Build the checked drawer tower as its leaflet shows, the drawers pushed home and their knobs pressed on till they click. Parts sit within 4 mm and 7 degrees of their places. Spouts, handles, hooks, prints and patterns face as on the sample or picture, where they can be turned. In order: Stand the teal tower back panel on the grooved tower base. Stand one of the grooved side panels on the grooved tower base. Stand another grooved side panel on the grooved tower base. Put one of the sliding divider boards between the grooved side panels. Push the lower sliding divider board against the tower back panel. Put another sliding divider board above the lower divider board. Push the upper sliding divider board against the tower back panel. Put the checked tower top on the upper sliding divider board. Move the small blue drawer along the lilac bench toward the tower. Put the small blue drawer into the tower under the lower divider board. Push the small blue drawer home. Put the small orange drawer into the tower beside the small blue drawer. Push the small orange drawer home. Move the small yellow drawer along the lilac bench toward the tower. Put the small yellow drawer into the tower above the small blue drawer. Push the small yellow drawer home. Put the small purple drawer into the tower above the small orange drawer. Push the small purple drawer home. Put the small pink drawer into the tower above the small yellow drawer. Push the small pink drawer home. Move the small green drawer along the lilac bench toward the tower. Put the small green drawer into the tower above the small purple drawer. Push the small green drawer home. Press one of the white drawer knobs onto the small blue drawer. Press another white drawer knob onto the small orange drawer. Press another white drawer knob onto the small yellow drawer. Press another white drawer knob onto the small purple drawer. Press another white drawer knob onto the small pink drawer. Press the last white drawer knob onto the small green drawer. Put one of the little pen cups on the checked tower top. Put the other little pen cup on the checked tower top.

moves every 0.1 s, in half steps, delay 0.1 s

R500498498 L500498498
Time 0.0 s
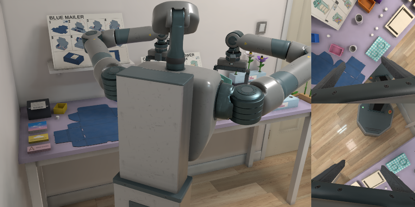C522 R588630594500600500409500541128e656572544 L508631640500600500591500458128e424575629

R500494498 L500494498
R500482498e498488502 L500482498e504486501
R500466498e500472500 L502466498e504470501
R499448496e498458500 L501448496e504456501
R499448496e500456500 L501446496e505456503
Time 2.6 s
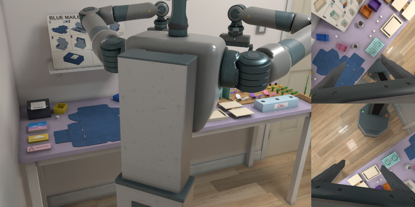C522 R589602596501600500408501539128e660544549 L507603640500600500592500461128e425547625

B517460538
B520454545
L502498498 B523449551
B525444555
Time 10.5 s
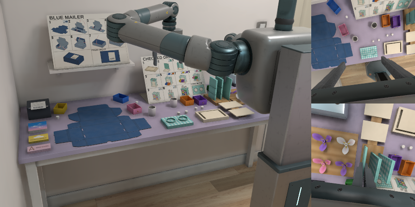C522 R614652716496600499406496465005e685575667 L517603635500600500595500531128e463547570

R504426472500522500500
R505434450500542498500
R504444425500562498500
R500452408500576498500
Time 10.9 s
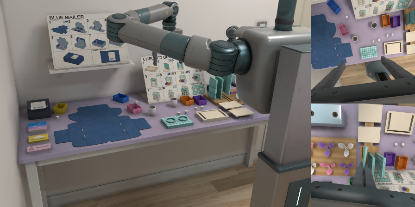C522 R614642711497600500402497481005e689570667 L517603635500600500595500531128e463547570

R489466396502584498500e518474498
R475480389499586496500e498482500
R459494382499586496500
R448502380500586498500
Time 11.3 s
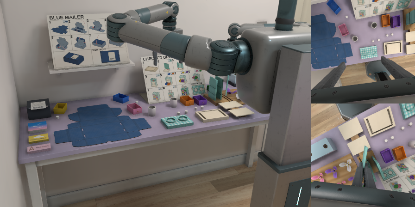C522 R611636693499600502405498530005e694566666 L517603635500600500595500531128e463547570

R438512381500586498500
R433516386500584498500
R421522397500576498500
R410526412500570498500
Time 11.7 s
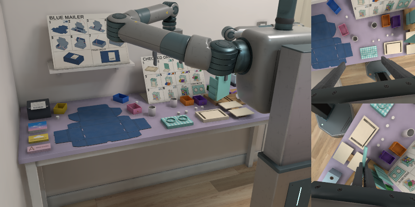C522 R599639671502600502436500577005e682567668 L517603635500600500595500531128e463547570

R404530429500560498500
R407532443500550498500
R427530459500536500500
R450528470500526500500
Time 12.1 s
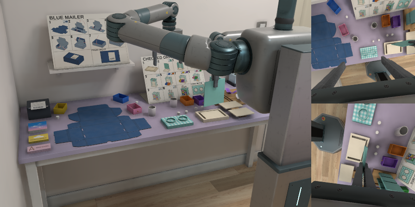C522 R584644661505600501461501592005e668570668 L517603635500600500595500531128e463547570

R476528485
R492526494
R500518498
R502508498500500502500
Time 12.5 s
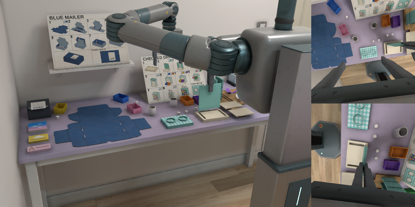C522 R579649659505600501469501595005e660574667 L517603635500600500595500531128e463547570

hold
hold
hold
hold
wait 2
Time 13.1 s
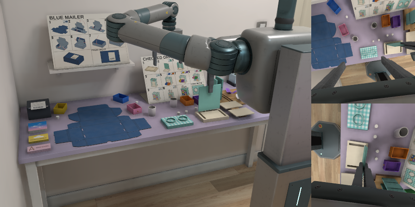C522 R579650658504600501469500595005e660575667 L517603635500600500595500531128e463547570

R504498501
hold
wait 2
R502500500502500500500
hold
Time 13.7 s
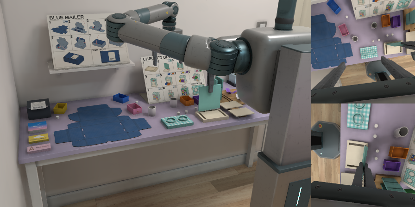C522 R579650659504600501469500595005e661575667 L517603635500600500595500531128e463547570

R500504500
R502506500
R502508498
R502508498
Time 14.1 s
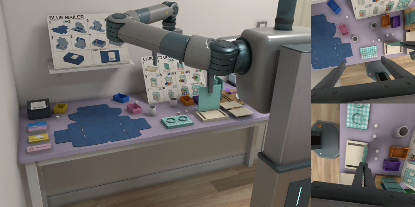C522 R579651659504600502469500595005e660575667 L517603635500600500595500531128e463547570

R499504496
R495502497
R497502497500500502500
R500502498499500506500
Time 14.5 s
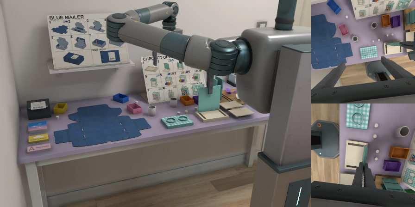C522 R578652659505600502469500595005e659576667 L517603635500600500595500531128e463547570

R504504499498500509500
R506506501496500509500
R508506500498500509500
R506506501
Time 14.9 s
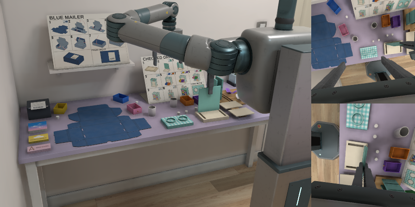C522 R579653659502600501469500595005e662577667 L517603635500600500595500531128e463547570

R506506501
hold
hold
hold
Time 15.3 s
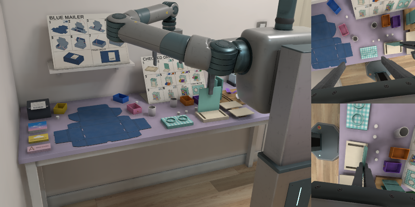C522 R579653659500600500469500595005e663578667 L517603635500600500595500531128e463547570

R504508499500500500500
R504516499
R504524499
R504528499
R504530499
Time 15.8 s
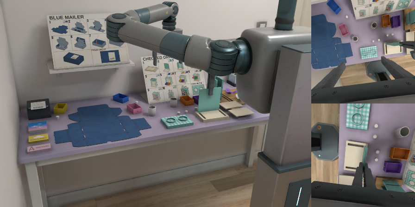C522 R579654659500600500469500595005e663579667 L517603635500600500595500531128e463547570

R504528501
R504530501
hold
hold
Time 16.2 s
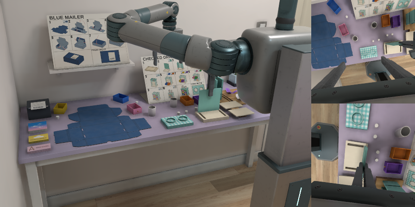C522 R579655659500600500469500595005e663580667 L517603634500600500595500531128e463547570

R504514499
R504502499500500500525
R504498499
hold
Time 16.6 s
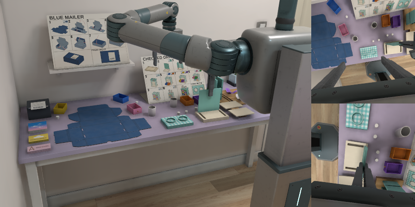C522 R579656659500600500469500595016e663580667 L517603635500600500595500531128e463547570

R503490497
R505492497
R503484497
R502472500
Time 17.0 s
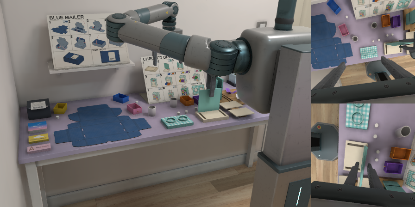C522 R580655659500600500469500595030e664579667 L517603635500600500595500531128e463547570

R502448500e501464504
R502430500500502500500
R507426503500512500500
R514436509500526500500
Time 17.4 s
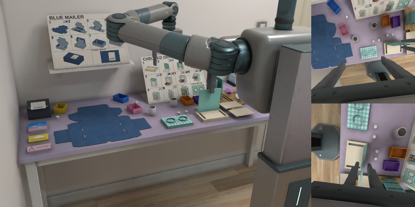C522 R580648659500600500469500595030e664574668 L517603635500600500595500531128e463547570

R524454523500548500500
R533466538500568500500
R536476560500580500500
R538484579500584500500
